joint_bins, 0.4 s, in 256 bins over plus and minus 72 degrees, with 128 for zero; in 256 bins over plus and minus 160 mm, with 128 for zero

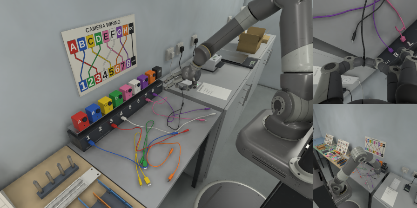R joints 41 28 38 120 -27 21 -46, 614 -34 954, 37 12 -92, 58 75 32, 2, tips 0 -16 159, 30 99 174, 0 10 161, -30 100 174. Torso joints 773. Base. Camera 1 725 1558, 59 -54 -60, -67 -75 1

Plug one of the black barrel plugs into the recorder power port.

154 154 155 116 124 142 74 0 128 129 127 128 127 129 128 126 126 128 126 129 129 128 128 128
